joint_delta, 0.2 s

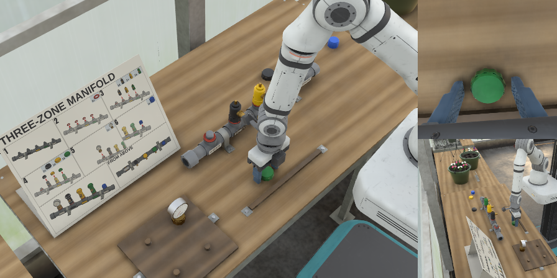R joints -34 45 126 0 9 40, 391 226 18, -1 -1 -100, -9 -100 1, 60. Torso joints 590. Base. Camera -47 947 1228, 41 -46 -79, -75 -67 0

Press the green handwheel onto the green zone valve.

R500498502500499499472 B500500500
